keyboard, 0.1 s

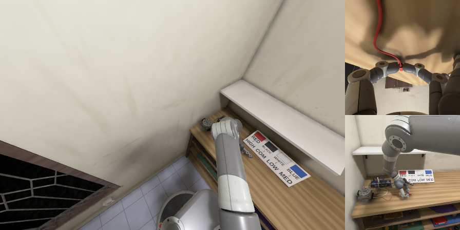R 504 938 308, 17 81 -57, 98 -8 18, 6, tips 0 -19 158, 30 119 161, 0 10 160, -30 111 168. Base. Camera 954, 0 78 62, 100 0 0

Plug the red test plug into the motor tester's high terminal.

> r6 x6 index 0 -3 2 middle 0 1 1 ring 0 1 0
